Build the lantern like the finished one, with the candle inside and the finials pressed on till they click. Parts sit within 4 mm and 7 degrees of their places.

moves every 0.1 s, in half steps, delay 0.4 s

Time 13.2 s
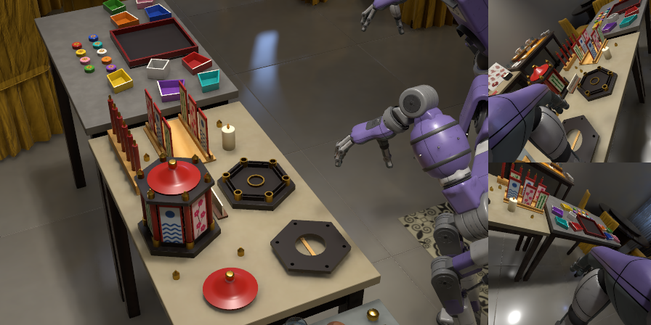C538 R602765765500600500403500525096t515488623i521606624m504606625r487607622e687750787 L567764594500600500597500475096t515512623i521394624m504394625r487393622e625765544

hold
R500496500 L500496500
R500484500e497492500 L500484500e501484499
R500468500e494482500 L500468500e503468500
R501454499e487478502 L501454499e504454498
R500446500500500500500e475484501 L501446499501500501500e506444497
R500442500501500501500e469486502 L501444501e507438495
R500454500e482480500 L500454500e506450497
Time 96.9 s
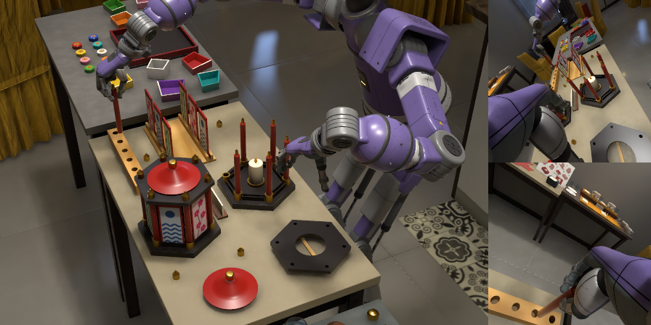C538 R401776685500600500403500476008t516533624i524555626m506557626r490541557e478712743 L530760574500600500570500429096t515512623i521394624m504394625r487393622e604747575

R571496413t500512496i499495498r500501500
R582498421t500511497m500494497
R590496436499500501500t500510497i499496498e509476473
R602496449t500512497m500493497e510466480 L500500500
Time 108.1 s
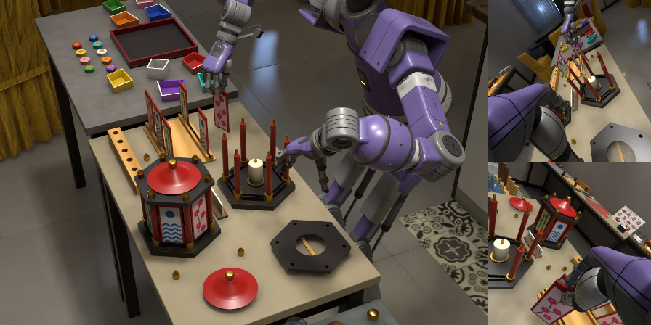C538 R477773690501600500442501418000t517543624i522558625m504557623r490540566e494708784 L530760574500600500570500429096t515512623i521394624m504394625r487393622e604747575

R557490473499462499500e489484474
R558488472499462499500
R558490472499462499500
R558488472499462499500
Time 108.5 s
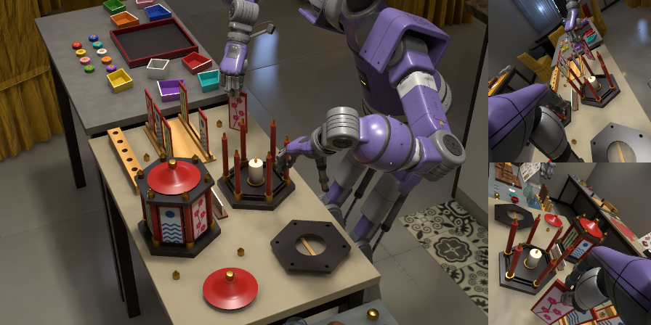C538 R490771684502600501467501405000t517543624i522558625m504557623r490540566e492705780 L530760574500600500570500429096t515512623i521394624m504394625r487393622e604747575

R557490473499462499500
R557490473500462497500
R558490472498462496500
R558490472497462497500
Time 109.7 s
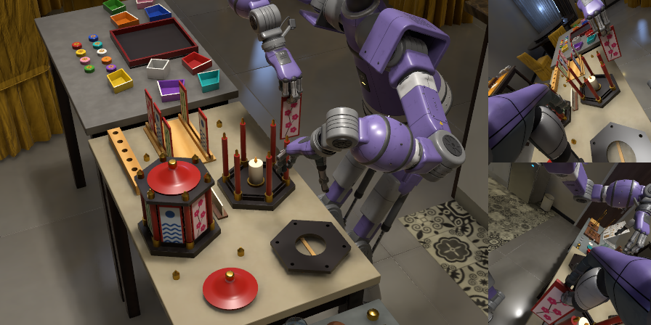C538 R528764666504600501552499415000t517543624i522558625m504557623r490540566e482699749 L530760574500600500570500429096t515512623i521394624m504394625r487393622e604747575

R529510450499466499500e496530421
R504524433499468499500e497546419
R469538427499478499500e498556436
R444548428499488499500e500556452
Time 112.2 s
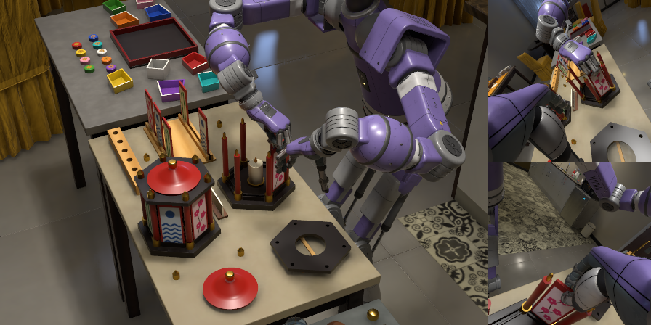C538 R515781633505600500586496449000t517543624i522559625m504557623r490540566e481725714 L530760574500600500570500429096t515512623i521394624m504394625r487393622e604747575

R499502499
R500508500500498500500
R501516501
R500522500
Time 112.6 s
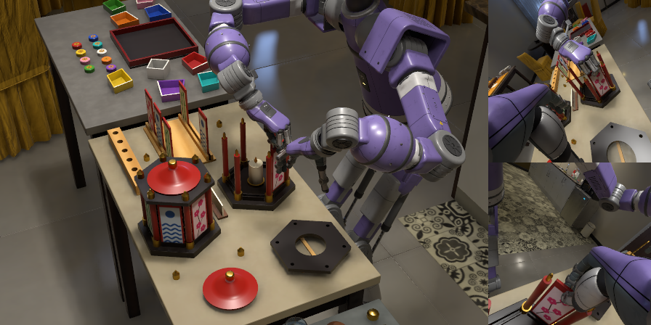C538 R515781632505600500586496450000t517543624i522559625m504557623r490540566e481725714 L530760574500600500570500429096t515512623i521394624m504394625r487393622e604747575

R500520500
R500512500
hold
hold
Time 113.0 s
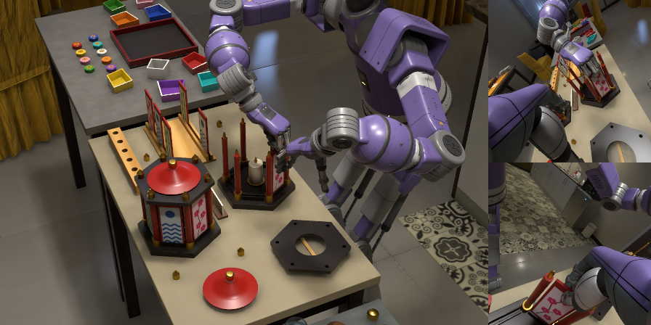C538 R515784632505600501587496450000t517543624i522559625m504557623r490540566e481727713 L530760574500600500570500429096t515512623i521394624m504394625r487393622e604747575

hold
Rt498493502i500503500m500504500
Rt496489502m501504500
Rt496488502i499503500
Rt498495501i499503500m500504500
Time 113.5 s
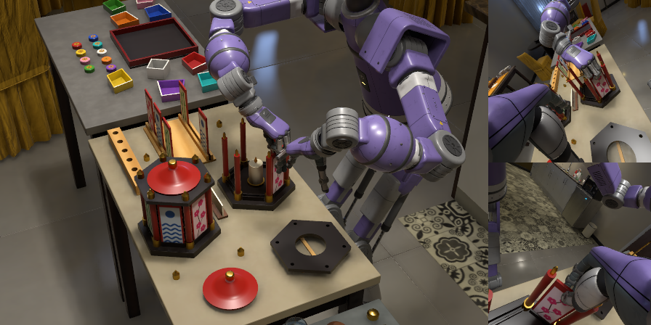C538 R515786632505600501587496450000t517543624i522559625m504557623r490540566e481728713 L530760574500600500570500429096t515512623i521394624m504394625r487393622e604747575

Rt501503499i500504500m499503501
Rt502506499i500503500m499501502
Rt502506499i500501500m500499501
Rm500499501
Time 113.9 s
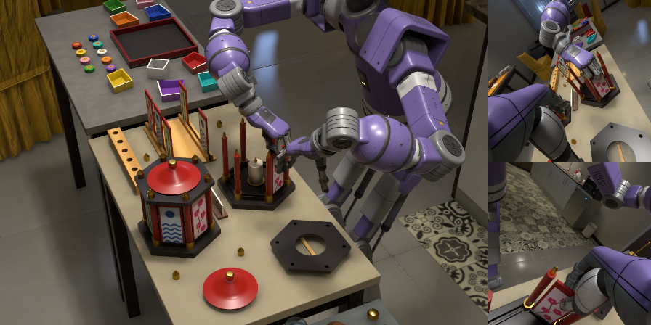C538 R515786632505600501587496450014t513533626i521562625m505561623r490540566e481728713 L530760574500600500570500429096t515512623i521394624m504394625r487393622e604747575

hold
hold
hold
hold
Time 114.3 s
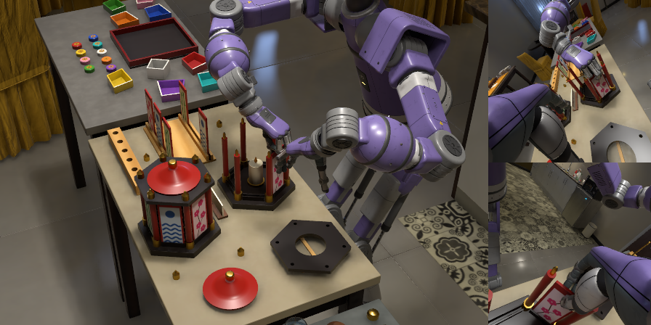C538 R515786632505600501587496450010t515539625i521565625m504562624r490540566e481728713 L530760574500600500570500429096t515512623i521394624m504394625r487393622e604747575

hold
hold
hold
hold
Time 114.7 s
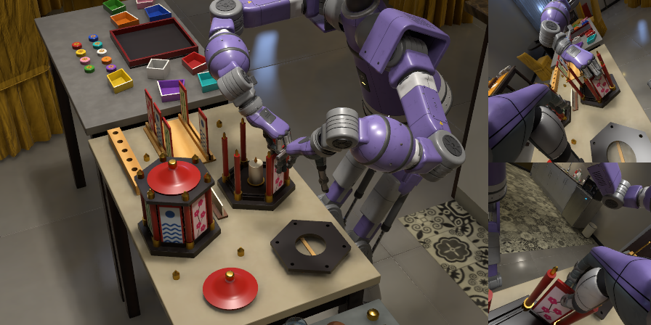C538 R515786632505600501587496450009t515539625i521564625m504562625r490540566e481728713 L530760574500600500570500429096t515512623i521394624m504394625r487393622e604747575

hold
R500484500t500492500i503498500m502500500
R500468500t500489500i503501500m502504500e499478499
R500458500e499470501
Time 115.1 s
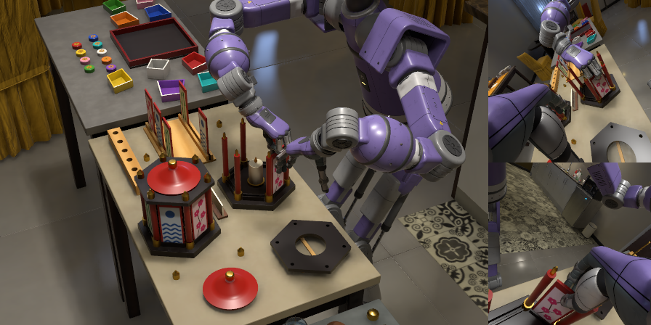C538 R515786632505600501587496450009t515539625i521564625m504562625r490540566e481728713 L530760574500600500570500429096t515512623i521394624m504394625r487393622e604747575

R500454503500502500500m501503500
R492446509500510500500
R481444518501522501500
R474456525503530500500
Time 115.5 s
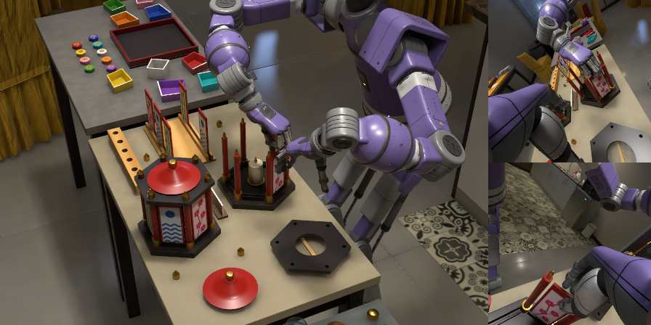C538 R515780632505600500587496450020t515530625i524565625m506565625r490540566e481724713 L530760574500600500570500429096t515512623i521394624m504394625r487393622e604747575

R470470530503536500500e491462554
R469478528501538501500
R469480528501538501500
R470484530501538501500
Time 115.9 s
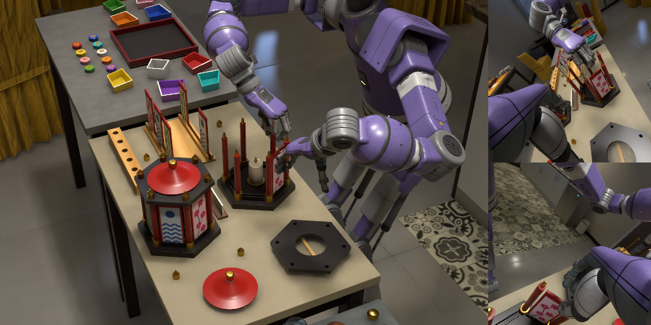C538 R512770635505600500581497441022t515528625i524565625m507566625r490540566e480719718 L530760574500600500570500429096t515512623i521394624m504394625r487393622e604747575

R469490531501538501500
R469494531501538501500
R469498528503538500500e507470546
R469502528503538500500e508468542
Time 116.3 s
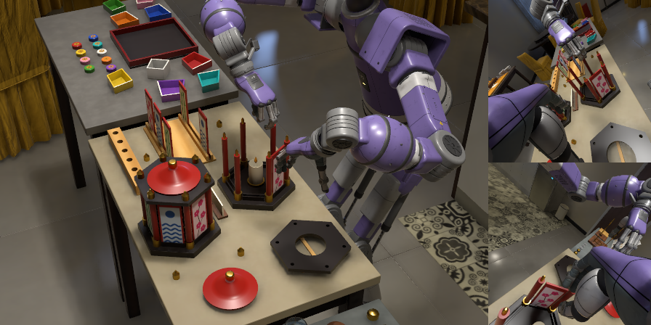C538 R505765642504600500559498419022t515528625i524565625m507566625r490540566e478710732 L530760574500600500570500429096t515512623i521394624m504394625r487393622e604747575

R468508530501538501500e511470542
R470512530501536501500
R470512530501536501500
R470512530501538501500
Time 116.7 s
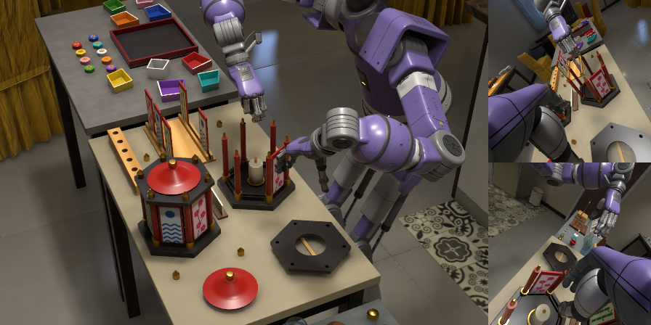C538 R498765648504600501534499406022t515528625i524565625m507566625r490540566e480704743 L530760574500600500570500429096t515512623i521394624m504394625r487393622e604747575

R468512530501540501500
R469514528501538501500
R469514528501538501500e510484525
R469514531501538501500e510488522
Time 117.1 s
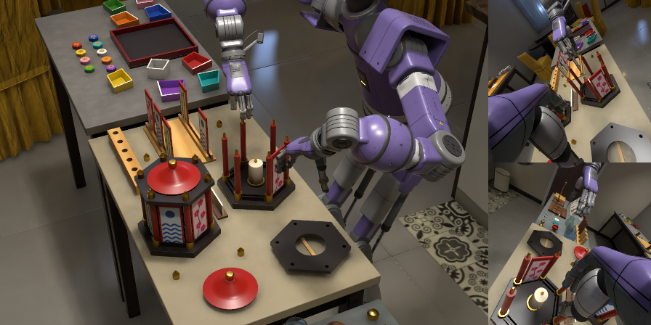C538 R492767654503600501510500401022t515528625i524565625m507566625r490540566e481701748 L530760574500600500570500429096t515512623i521394624m504394625r487393622e604747575

R469512531501540501500e507496522
R470514530501540501500e504504522
R469514528499538501500e504506520
R468514530500538500500e502512518
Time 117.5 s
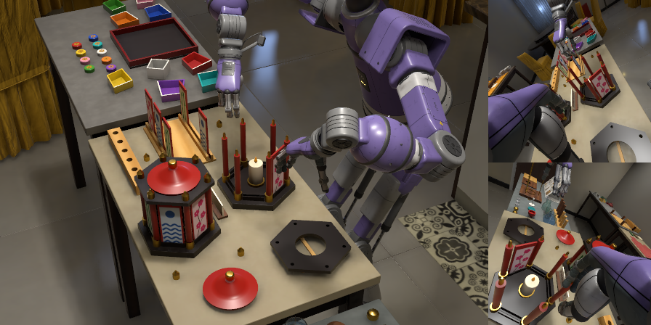C538 R485770661502600500479501402022t515528625i524565625m507566625r490540566e484697755 L530760574500600500570500429096t515512623i521394624m504394625r487393622e604747575

R468512530501538501500
R470514530501540501500
R469512528501538501500
R470514530501538501500
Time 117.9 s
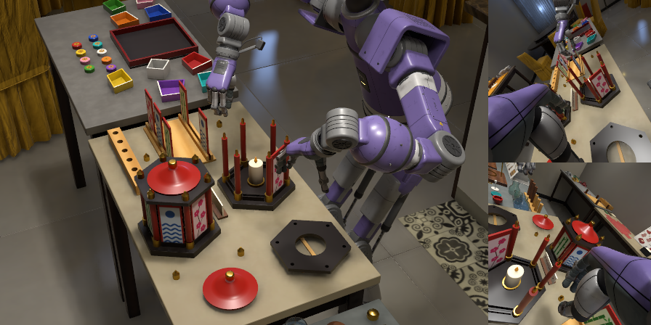C538 R478773667502600500452501412022t515528625i524565625m507566625r490540566e485698760 L530760574500600500570500429096t515512623i521394624m504394625r487393622e604747575

R469514531501538501500
R469514531499538501500
R469516528500538500500e499504501
R473528527501536501500
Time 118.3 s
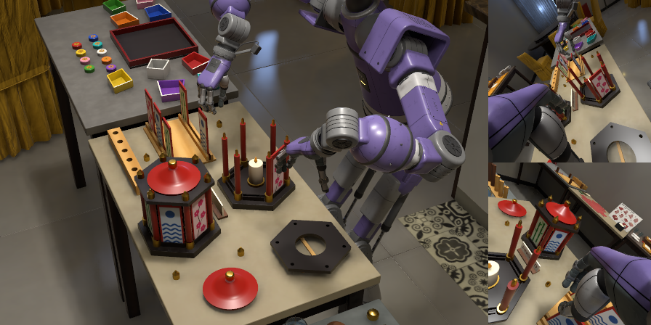C538 R471776674501600500430501429022t515528625i524565625m507566625r490540566e485701763 L530760574500600500570500429096t515512623i521394624m504394625r487393622e604747575

R474540523501530501500
R484550515501518501500
R495548506
R501532501
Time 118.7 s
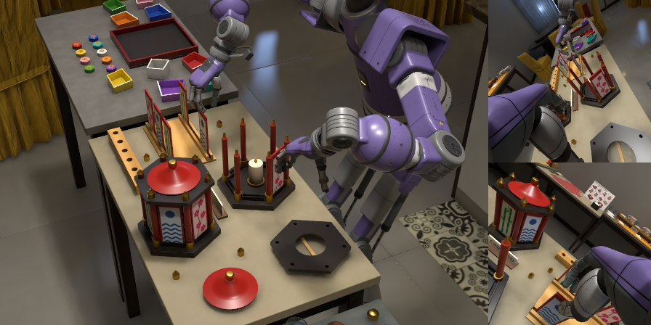C538 R466779679501600500414500448022t515528625i524565625m507566625r490540566e484703764 L530760574500600500570500429096t515512623i521394624m504394625r487393622e604747575

R501512499500500500500
hold
hold
Rt501507500i498497500m498496501
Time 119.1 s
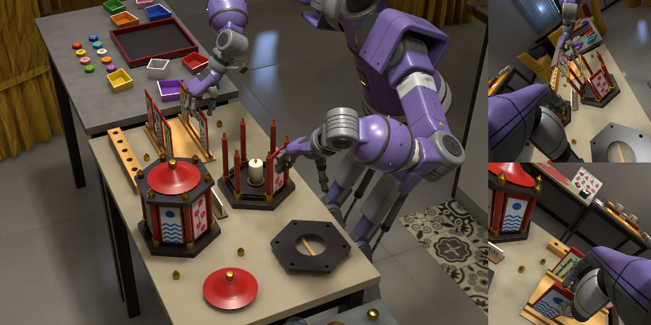C538 R463789682500600500409500458022t515528625i524565625m507566625r490540566e483708762 L530760574500600500570500429096t515512623i521394624m504394625r487393622e604747575

Rt501508500i498496500m498495499
Rt501509499m498494498
Rt501511498i499495499m499493497
Rt501509498i499494499
Ri499494499m500495499
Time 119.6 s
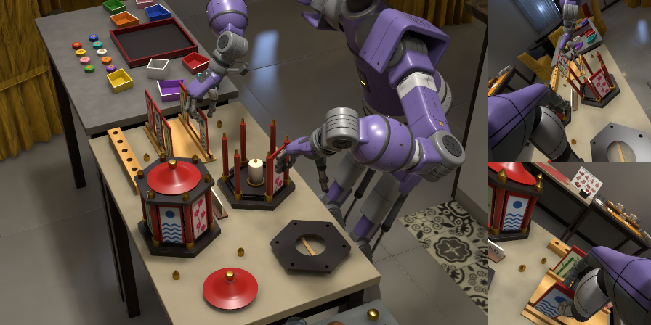C538 R463789682500600500409500458018t515532625i523564625m505564626r490540566e482709761 L530760574500600500570500429096t515512623i521394624m504394625r487393622e604747575

Rt501507498i500494499m500495499
Rt501511497i500494498
Rt501514496m500494498
Rt500515494m501493496
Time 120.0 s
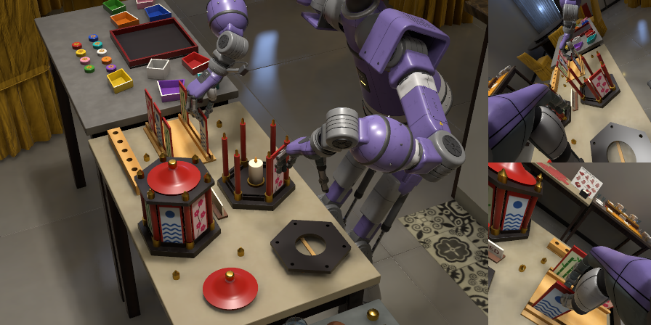C538 R463789682500600500409500458002t516541624i521558625m504558623r490540566e482709761 L530760574500600500570500429096t515512623i521394624m504394625r487393622e604747575

Rt500515494
hold
R500496500
R500478500
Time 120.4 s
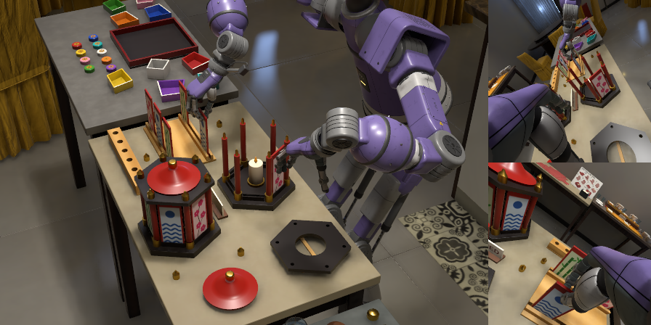C538 R463789682500600500409500458000t516542624i522558625m504557624r490540566e482709761 L530760574500600500570500429096t515512623i521394624m504394625r487393622e604747575

R500458500e506474508
R500448500e512466508
R500450500e510470509
R500468500e506486508
Re503490503
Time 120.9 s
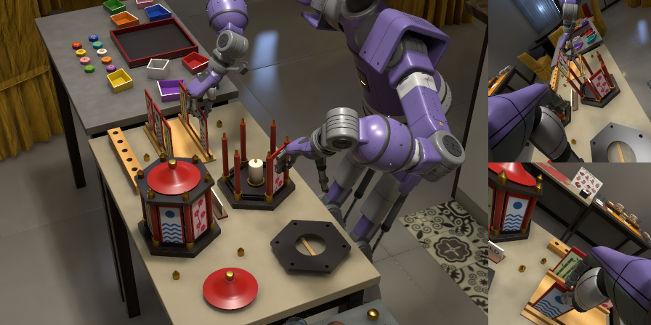C538 R463786682500600500409500458000t516542624i522558625m505557623r490540566e483707762 L530760574500600500570500429096t515512623i521394624m504394625r487393622e604747575

hold
hold
hold
hold
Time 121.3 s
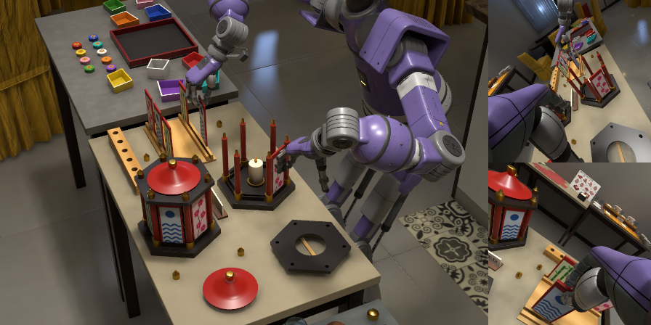C538 R463777682500600500409500458000t517543624i522558625m505557623r490540566e484703764 L530760574499600500570500429096t515512623i521394624m504394625r487393622e604747575

R492490485500496500500
R481476467500492500500
R468462446500486500500
R460452431500482500500
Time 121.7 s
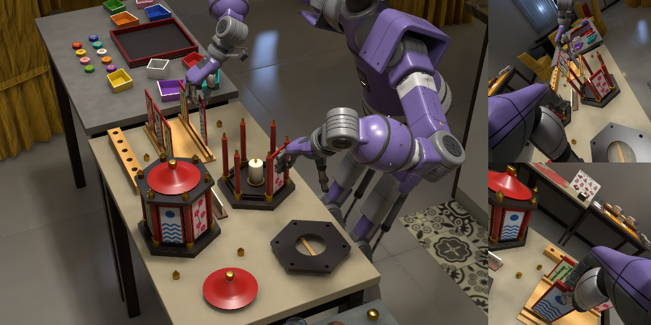C538 R463778682500600500409500458000t517543624i522558625m505557623r490540566e484703763 L530760574500600500570500429096t515512623i521394624m504394625r487393622e604747575

R460448418499476499500e494472441
R469450412499472499500
R483458409499468501500
R498468409499466501500
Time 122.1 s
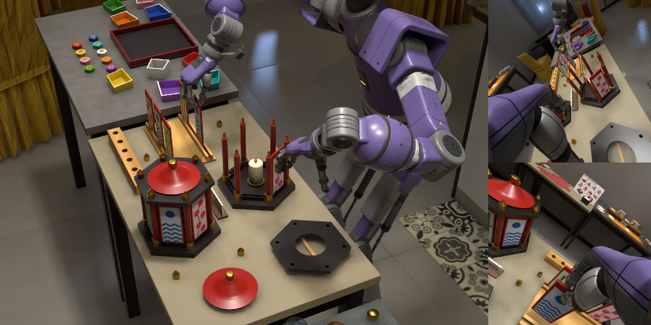C538 R458772674500600500412500452000t517543624i522558625m505557623r490540566e483699756 L530760574500600500570500429096t515512623i521394624m504394625r487393622e604747575

R514480419497464500500
R526488424499464499500
R533496430500464500500e497508449
R539500430499464501500e500506449
